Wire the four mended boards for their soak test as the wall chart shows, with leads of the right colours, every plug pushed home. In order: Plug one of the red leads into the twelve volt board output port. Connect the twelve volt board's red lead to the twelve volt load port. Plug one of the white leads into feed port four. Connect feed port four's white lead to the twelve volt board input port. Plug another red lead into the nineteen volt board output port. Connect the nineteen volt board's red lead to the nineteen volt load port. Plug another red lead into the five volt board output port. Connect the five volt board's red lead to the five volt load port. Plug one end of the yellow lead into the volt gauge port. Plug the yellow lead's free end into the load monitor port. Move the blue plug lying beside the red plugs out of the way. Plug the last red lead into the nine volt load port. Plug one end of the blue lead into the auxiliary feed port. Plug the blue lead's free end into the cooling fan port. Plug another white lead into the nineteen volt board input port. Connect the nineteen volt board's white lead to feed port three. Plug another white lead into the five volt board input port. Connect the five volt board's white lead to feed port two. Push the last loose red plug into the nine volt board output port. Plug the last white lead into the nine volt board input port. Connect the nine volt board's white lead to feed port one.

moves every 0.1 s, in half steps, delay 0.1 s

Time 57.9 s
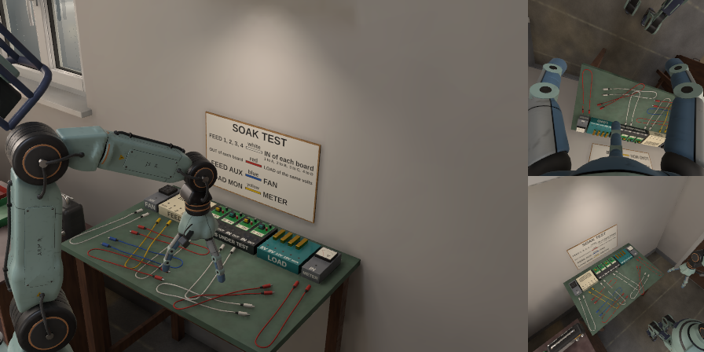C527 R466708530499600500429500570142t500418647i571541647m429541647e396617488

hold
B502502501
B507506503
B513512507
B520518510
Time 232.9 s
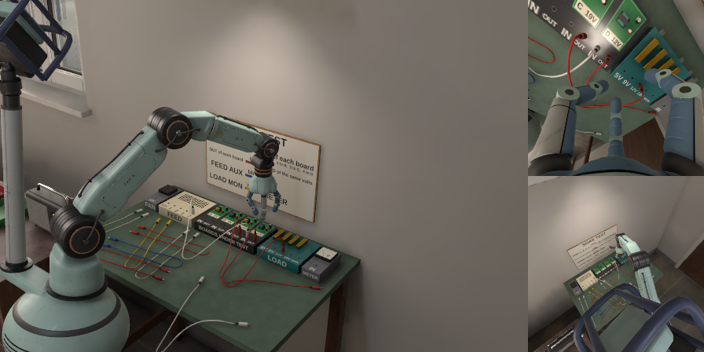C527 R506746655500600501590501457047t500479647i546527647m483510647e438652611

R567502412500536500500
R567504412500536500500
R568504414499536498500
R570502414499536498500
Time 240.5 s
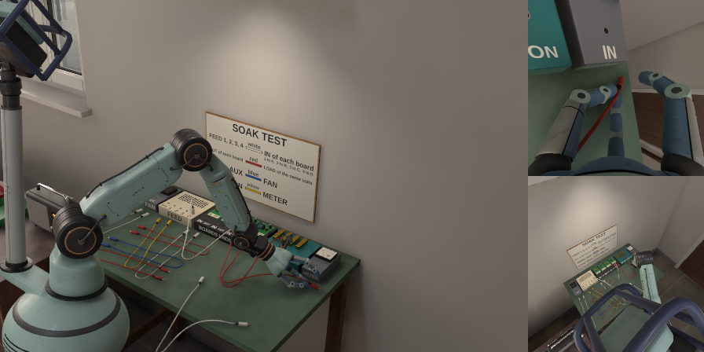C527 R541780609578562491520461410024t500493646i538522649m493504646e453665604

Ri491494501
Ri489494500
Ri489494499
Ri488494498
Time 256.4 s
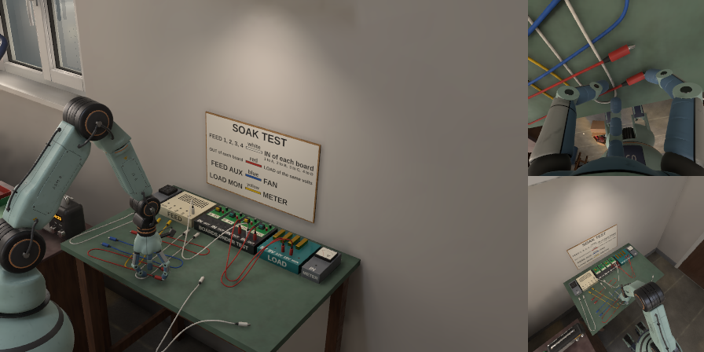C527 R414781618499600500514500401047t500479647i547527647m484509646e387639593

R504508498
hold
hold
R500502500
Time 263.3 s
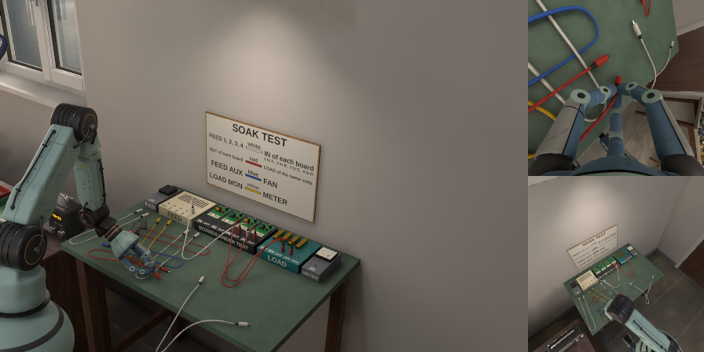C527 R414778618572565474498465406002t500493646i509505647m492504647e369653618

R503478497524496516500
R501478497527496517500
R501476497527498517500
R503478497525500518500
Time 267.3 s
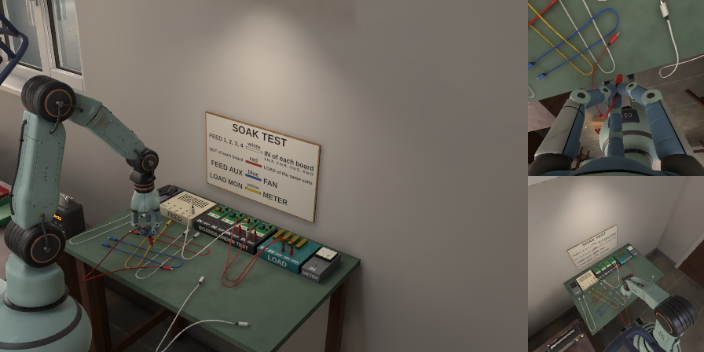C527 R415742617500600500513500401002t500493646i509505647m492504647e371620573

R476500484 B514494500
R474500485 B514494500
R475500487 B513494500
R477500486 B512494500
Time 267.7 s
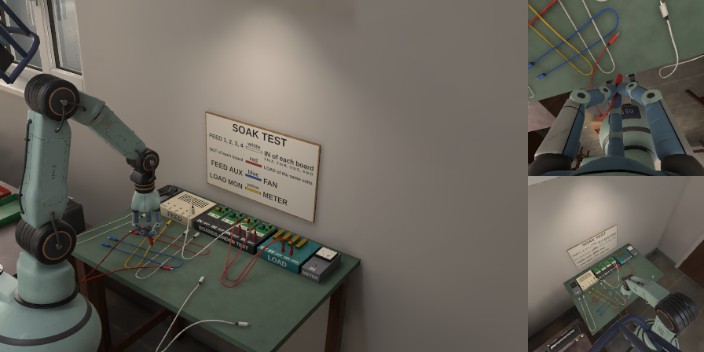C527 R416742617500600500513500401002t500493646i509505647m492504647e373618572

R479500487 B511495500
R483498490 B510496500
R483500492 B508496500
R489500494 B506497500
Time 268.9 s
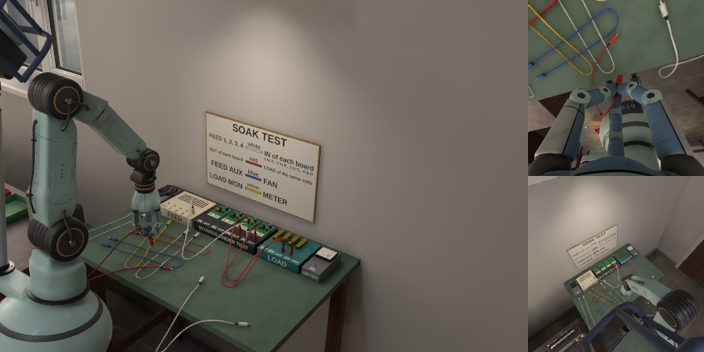C527 R416742617500600500513500401002t500493646i509505647m492504647e376617572

hold
hold
R522500525500488500500
R544500551500476500500
R558500569500466500500
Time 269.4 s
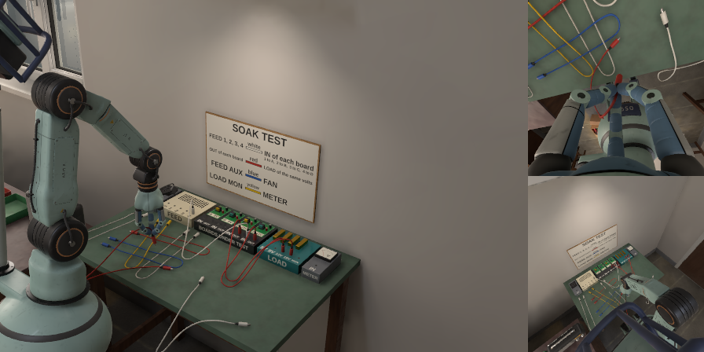C527 R419742621500600500519500402002t500493646i509505647m492504647e378618574

R565500576500458500500
R566500578500456500500
R567500580502456499500
R566500578502456499500
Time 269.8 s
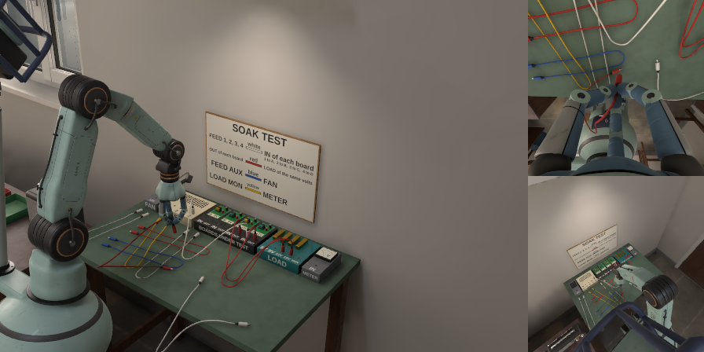C527 R433742637500600499549499413002t500493646i509505647m492504647e389622587

R569500579502454499500
R569502579502454499500
R566502578502456499500
R567500580501456497500
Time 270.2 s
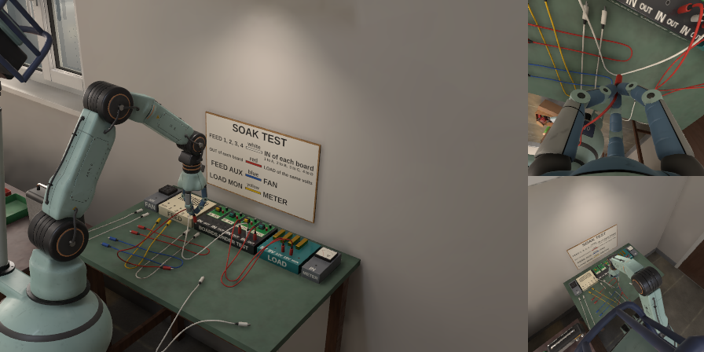C527 R448743655499600499575500434002t500493646i509505647m492504647e400630599

R567500580501456497500
R566504578502456499500
R565514575502456499500
R553540562502456499500
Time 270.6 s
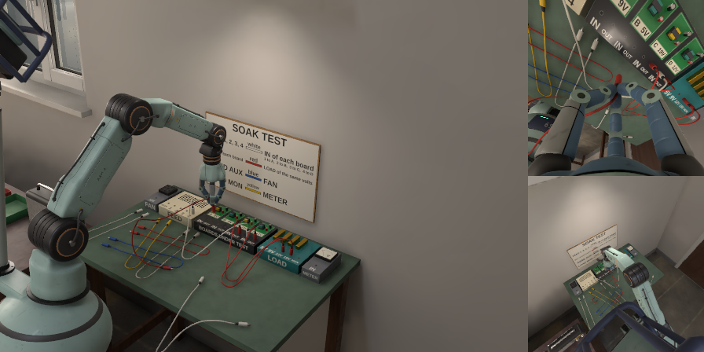C527 R463743672499600500593500463002t500493646i509505647m492504647e410643611

R538566547502458499500
R523574527502468499500
R508566509501482497500
R500538500
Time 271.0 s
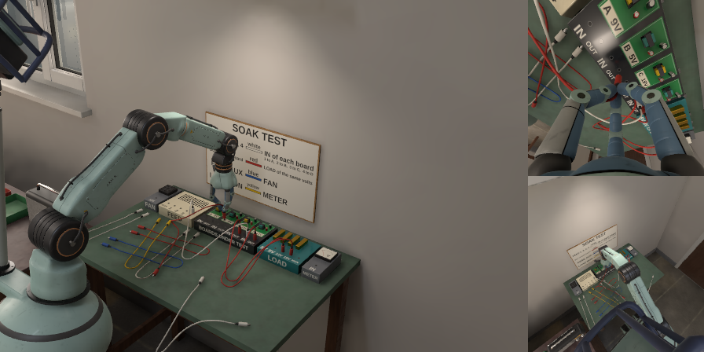C527 R470757681499600499599501490002t500493646i509505647m492504647e419657621

R497512499502498499500
hold
hold
hold
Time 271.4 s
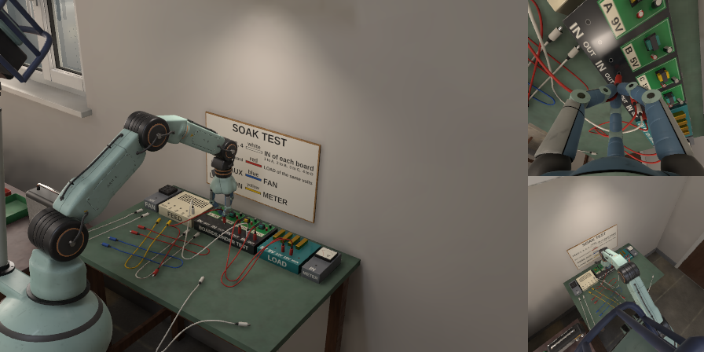C527 R470760681500600500600500491002t500493646i509505647m492504647e419659621

hold
hold
R499508498
R499512498
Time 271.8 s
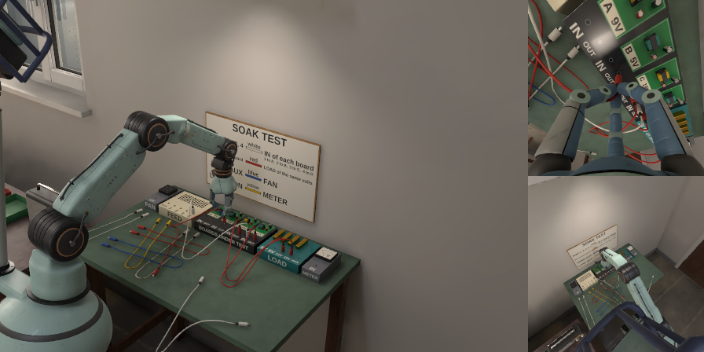C527 R470760681500600500600500491002t500493646i509505647m492504647e419659621

R502508499
R502502499
R500500500
hold
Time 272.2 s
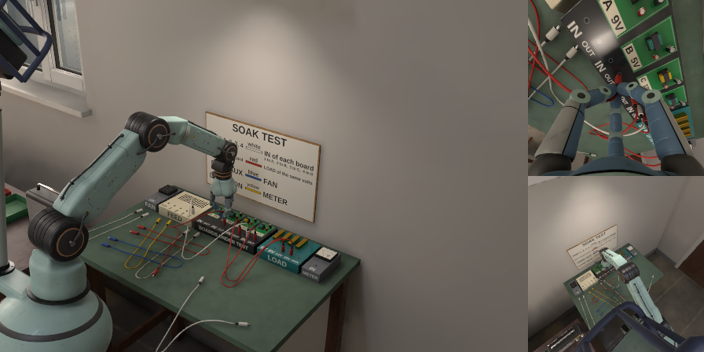C527 R470761680500600500600500491002t500493646i509505647m492504647e420660622

R500500500
R501506497
R503510497
R501510497
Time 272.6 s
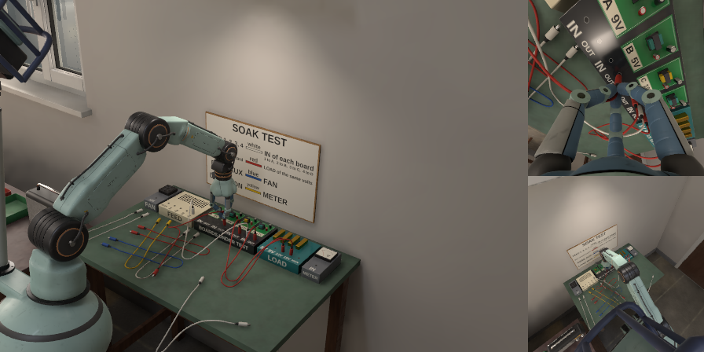C527 R470762680500600500600500491002t500493646i509505647m492504647e420660622

R500508500
R500506500
hold
R502504504
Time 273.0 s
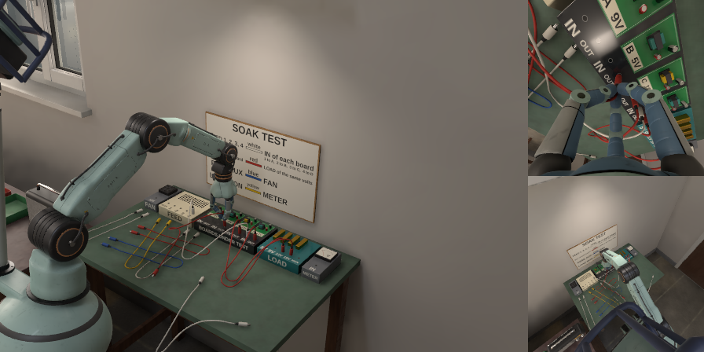C527 R471763680500600500600500491002t500493646i509505647m492504647e420660622

R501504508
R502504510
R502504510
hold
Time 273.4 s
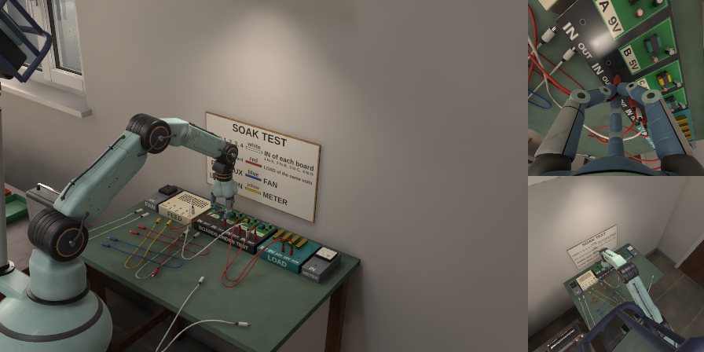C527 R471763681500600500600500491002t500493646i509505647m493504647e420661622

hold
hold
hold
hold
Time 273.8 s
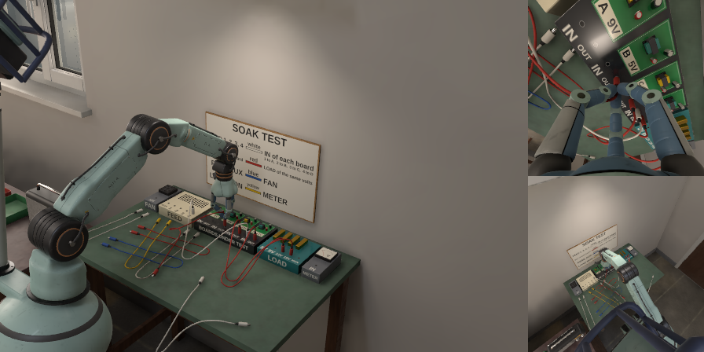C527 R471763682500600500600500491002t500493646i509505647m493504646e420662623

R500508500
R500512500
R500514500
R500514500i496497498
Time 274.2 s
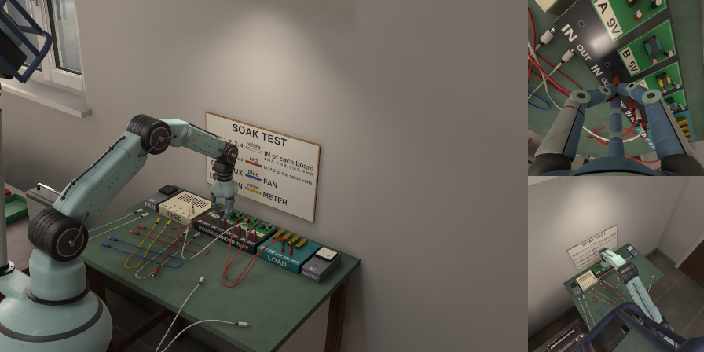C527 R471764682500600500600500491001t500493646i509505647m493504646e420662623

R500514500i493495497m503499499
R500516500t500502500i490493495m504498498
R499516498t500503500i489492494m506497497
R499516498m508496495
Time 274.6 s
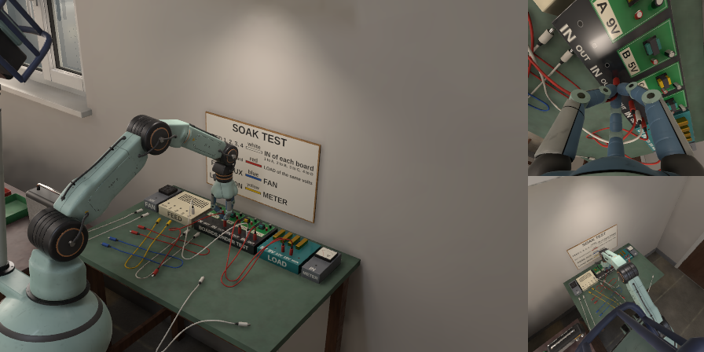C527 R471765682500600501600500491001t500493646i509505647m493504646e421663623

R500518500t500504499i488491493m509495495
Rt500505498i488490492m511494494
R498514501t500505497i488490491m511494493
R500516500
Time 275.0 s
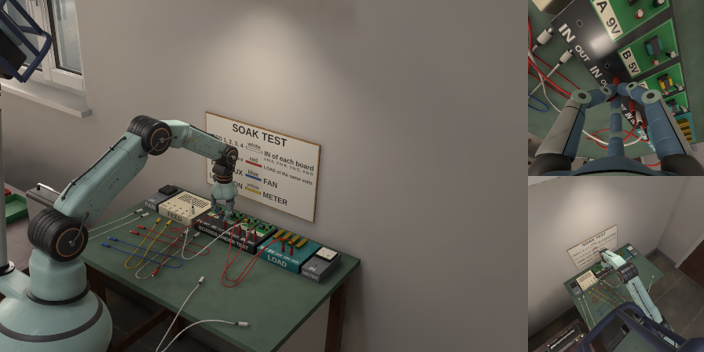C527 R471766682500600501600500491001t500493646i509505647m493504646e421663623

R500518500
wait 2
Rt500502500i494497498m503499499
Rt500503500i491495497m504499499
Rt500504500m506498499
Ri490494496m508497498
R500512500t500505499i489493495m509496497
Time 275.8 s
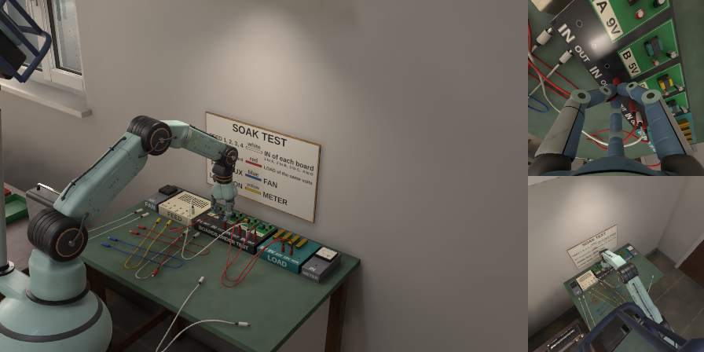C527 R471766682500600501600500491001t500493646i509505647m493504646e421663623

R500500500t500505498i488492493m511495495
R500494500
Rt500501497i495497496m502499497
Rt500501498i496498497m502499498
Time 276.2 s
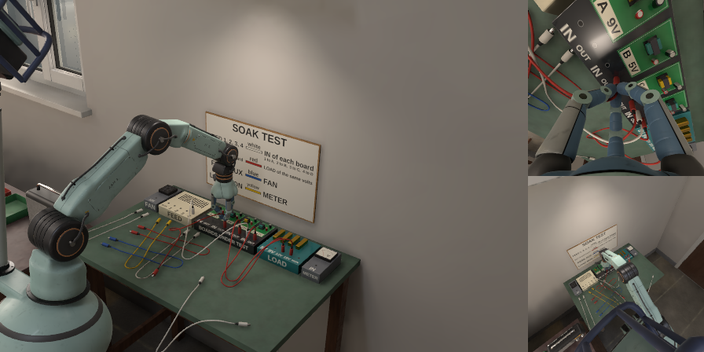C527 R471765682500600500600500491001t500493647i509505648m493503647e421662623

hold
Rm502500499
Rt500490500i506504500m494504500
hold
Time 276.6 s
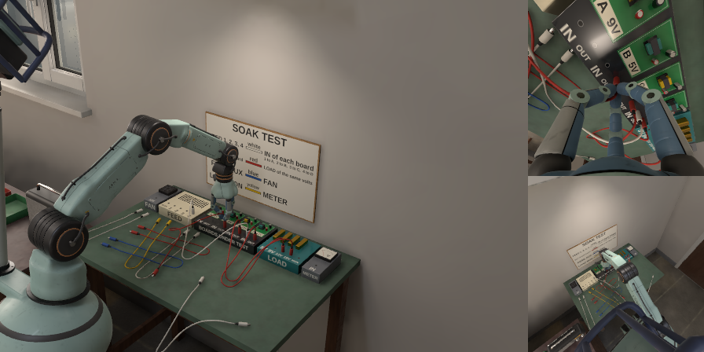C527 R471765682500600500600500491002t500491646i509505647m493504646e421663623

Rt500489500i506504499m493505500
Ri508505500m494504500
Ri509505501m496503501
Ri510506502m498501501
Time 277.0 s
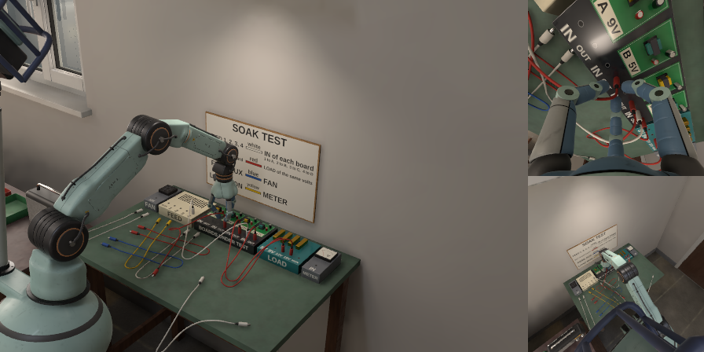C527 R471765682500600500600500491023t500480646i517510646m485509646e421662623

Ri511506501
Ri510506501
Ri510506501
Ri511506500
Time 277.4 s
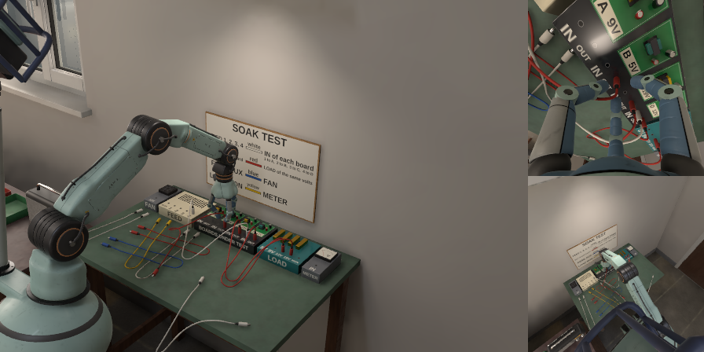C527 R471765682500600500600500491033t500479646i529517648m484509647e421662623

Ri510506500
Ri510506499
Ri510506499
R504484505i507504499
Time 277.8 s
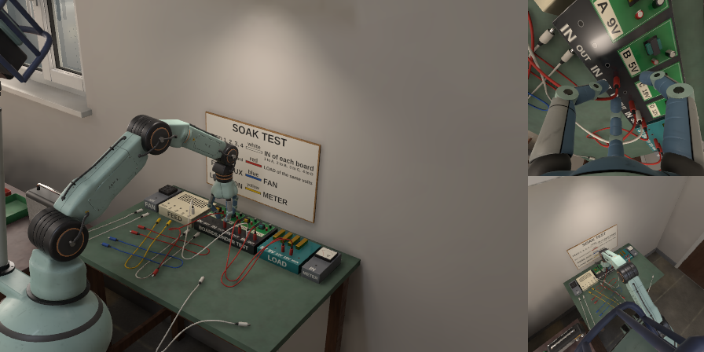C527 R471765682500600500600500491043t500479646i542524648m484509647e421662623

R512458517i504502499
R514436522500492500500
R512426519498476501500
R499432503500460500500
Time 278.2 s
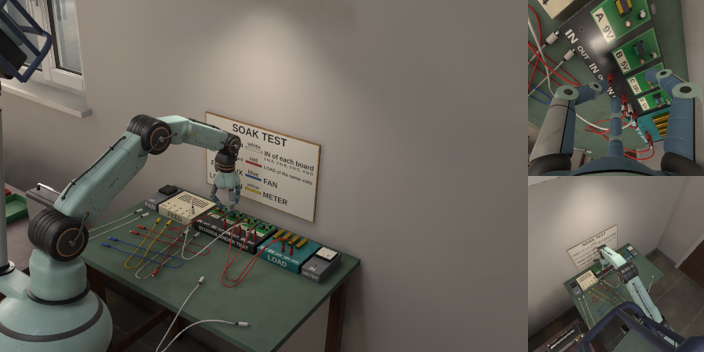C527 R473754685500600500600500497047t500479646i547527647m484509647e420662623

R478454479500444500500
R463472464500434500500
R457488455498430501500
R456498454497432499500
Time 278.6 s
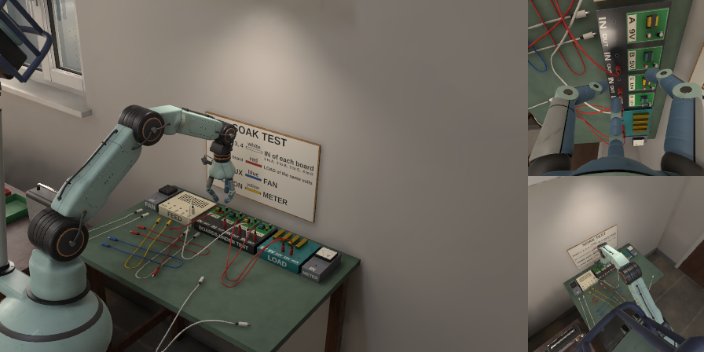C527 R468745680500600501592500539047t500479646i547527647m484509647e416654619

R454502454500430500500
R454502454498430501500
R456502454498432501500
R456502454498432501500
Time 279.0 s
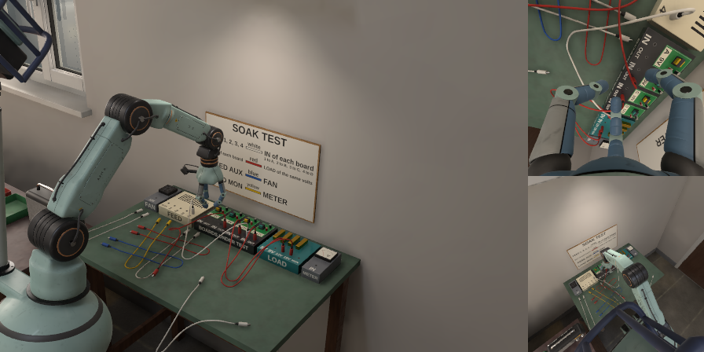C527 R458745670500600500559500581047t500479646i547527647m484509647e410643612

R456502454498432501500
R454502454500432500500
R454502454500430500500
R456502454498432501500
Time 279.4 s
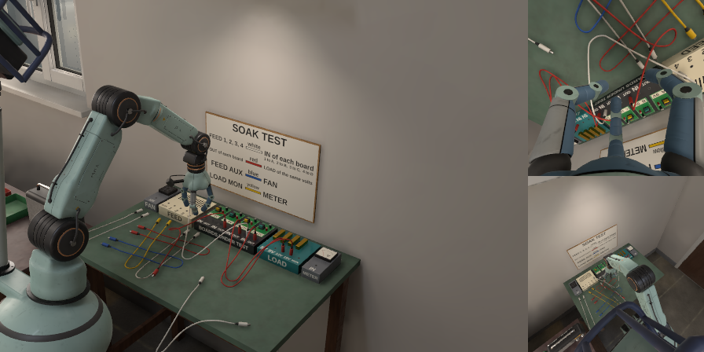C527 R448746660500600501511499599047t500479646i547527647m484509647e403635605

R457502455498432501500
R455502456498432501500
R454500454498432501500
R456500454498432501500
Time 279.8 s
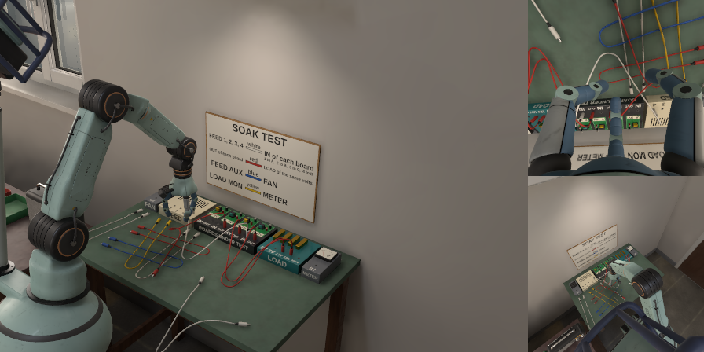C527 R438747650500600500459500591047t500479646i547527647m484509647e397629598

R457502455500432500500
R457504455500430500500
R457504455498432501500
R458512457498432501500
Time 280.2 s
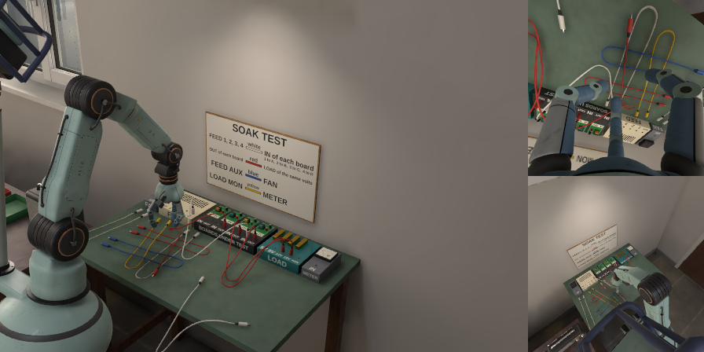C527 R428747640500600501419500559047t500479646i547527647m484509647e391624591

R459524461498430501500
R466538467498430501500
R479550476500432500500
R488560488500434500500
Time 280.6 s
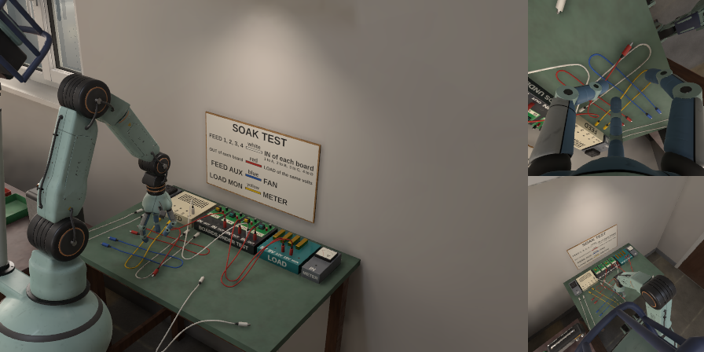C527 R420754632500600500400500509047t500479646i547527647m484509647e388622588

R496564495500438500500
R499566498500454500500
R500566500500478500500
R500550500
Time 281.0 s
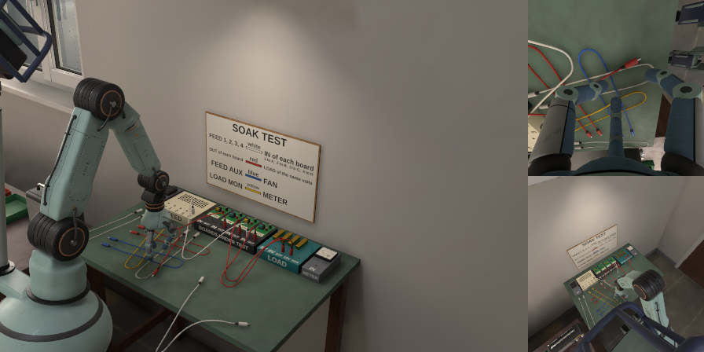C527 R419768631499600500405499470047t500479646i547527647m484509647e395627597

R500524500
hold
hold
hold
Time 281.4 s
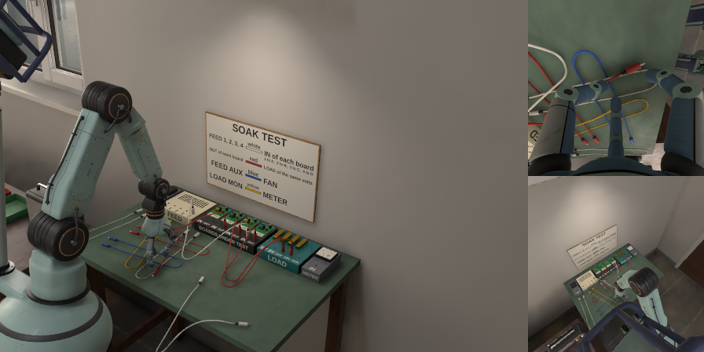C527 R419773631499600500405499469047t500479646i547527647m484509647e398631602

R504518494501504497500
R509536490503508497500
R506536493504506498500
R501526497
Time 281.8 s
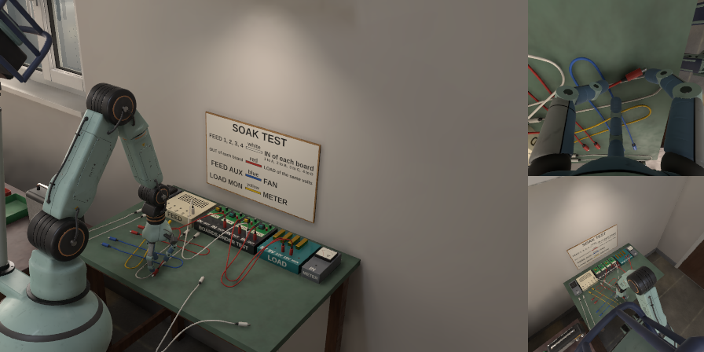C527 R420778629501600501404501472047t500479646i547527647m484509647e401633604

R499516498
R499510498
R499508498
R499508498
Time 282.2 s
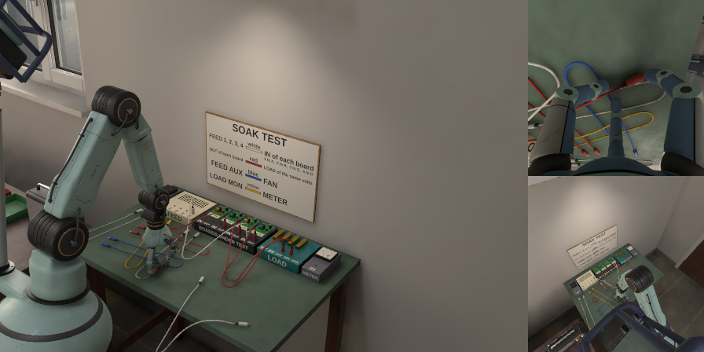C527 R420781629501600502404501473047t500479646i547527647m484509647e403636607

R499504498
hold
Ri499500500
hold
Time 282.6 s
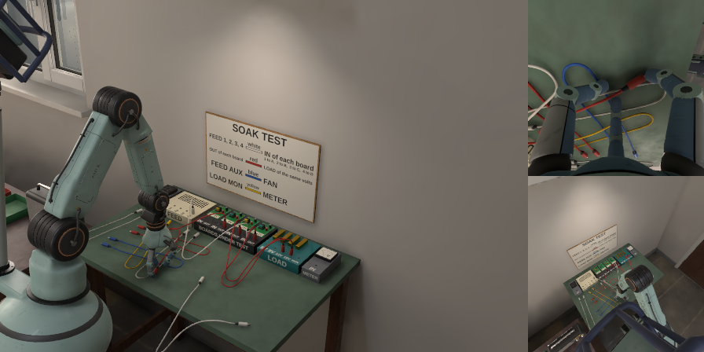C527 R420782629501600501404501473047t500479646i547527647m484509647e403636607

R500502500t500508500i499500499m507496500
Rt500509501
Rt500510501m508495499
Rt500509499m507496498
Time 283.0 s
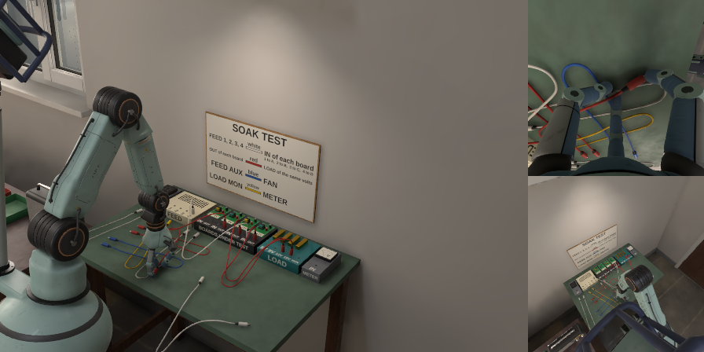C527 R420782629501600501404501472038t500486647i547527646m489506647e403636607

Ri500500501
Ri500500502
hold
Ri500500502
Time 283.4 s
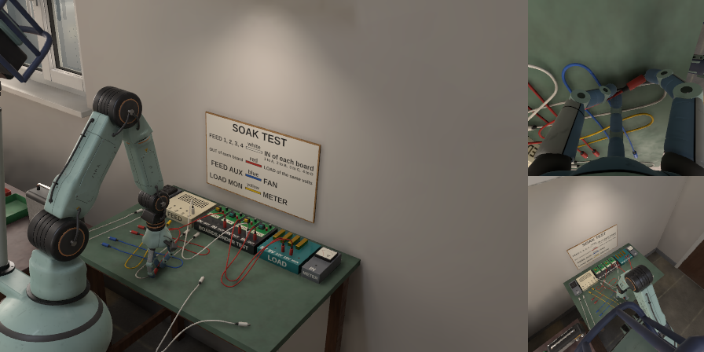C527 R420782629501600501404501472031t500492646i547527647m493505646e403636607

R500500500i500499501
Ri499499500
Ri498499498
hold
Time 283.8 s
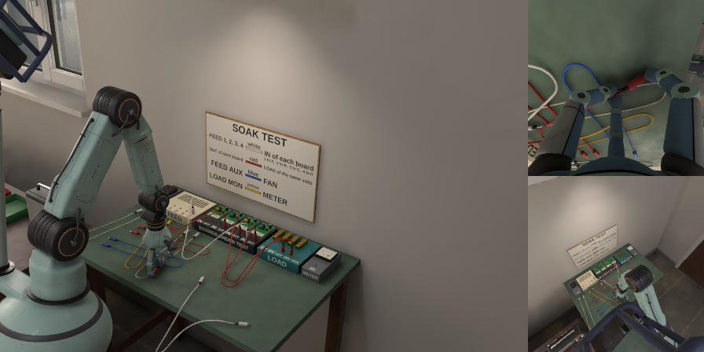C527 R420782629501600501404501472031t500492646i547527648m493505646e403636607

Ri499500497
hold
Ri500501499
Ri501501501
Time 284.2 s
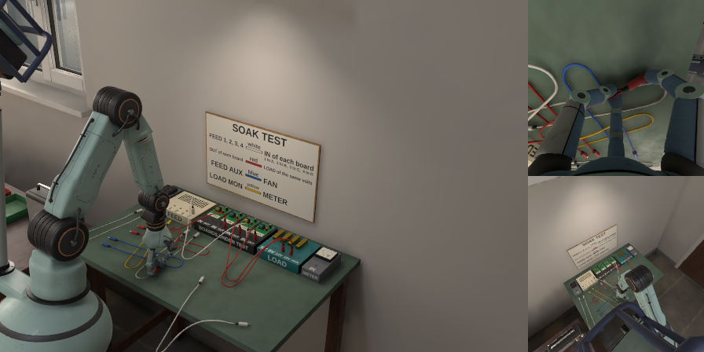C527 R420782629501600502404501473030t500492646i546527645m493505646e403636607

hold
R501500502493500503500
R500498504479500507500i500499501
R501496506470500506500
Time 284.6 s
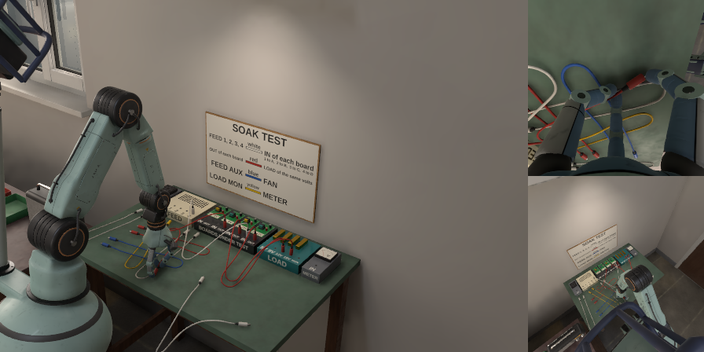C527 R420782629499600497404499473031t500492646i547528646m493505646e404637608

R502496506466500508500
R502498504466500508500
R502498504465500509500
R502498506465500509500
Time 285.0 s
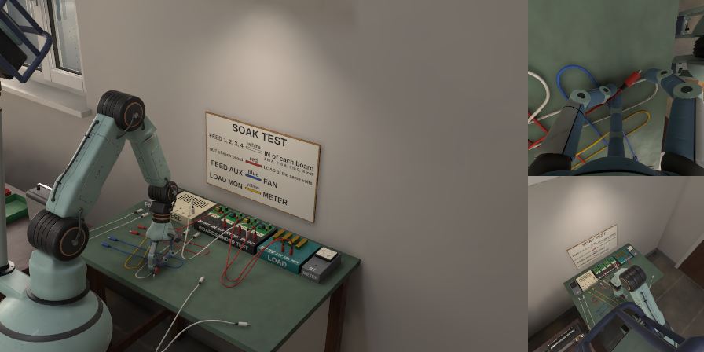C527 R420781629493596472404486474031t500493646i547527646m493505646e404641614

R502498506466500508500
R501498506466500508500
R500500504466500508500
R500502504466500508500
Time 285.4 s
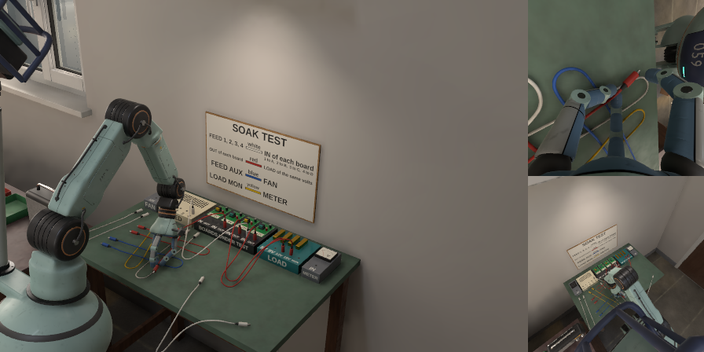C527 R420780630488585449406474480031t500493646i547527646m493505646e406650623

R502504504467500510500
R502504504467500510500
R502504504466500508500
R500504504474500505500
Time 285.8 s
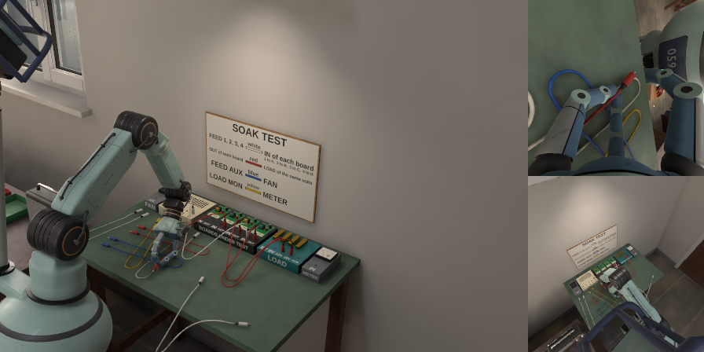C527 R421780630482569429408463488030t500493646i547527646m494504646e409662631

R499502503488500503500
hold
hold
hold
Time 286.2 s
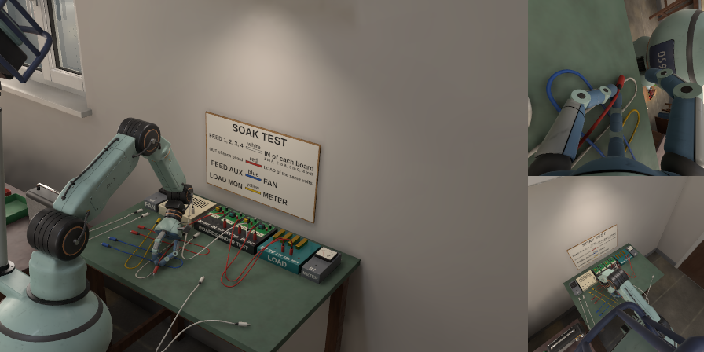C527 R420780630481562424408461491030t500493646i547527646m494504646e410669635

Ri498499500
Ri488493500
Ri494497503
Ri494497503
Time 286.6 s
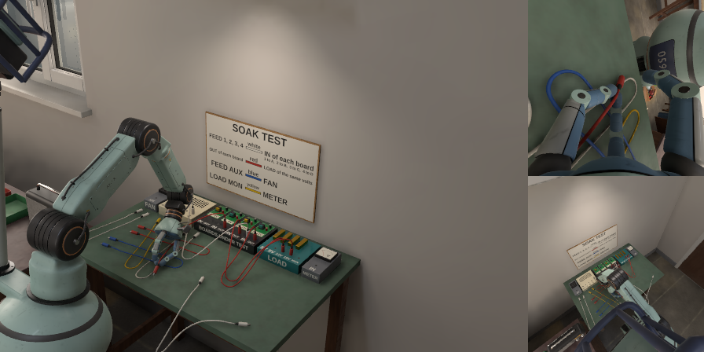C527 R420780630481562424408461491026t500493646i541523647m494504646e410669635

Ri494497503
Ri492496502
Ri491495501
Ri490494500
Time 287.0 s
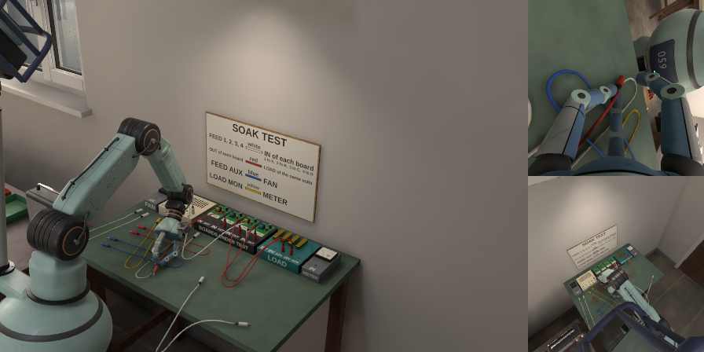C527 R420780630481562424408461491021t500493646i535520650m494504646e410669635

Ri489494499
Ri489494499
Ri490494498
Ri490494498
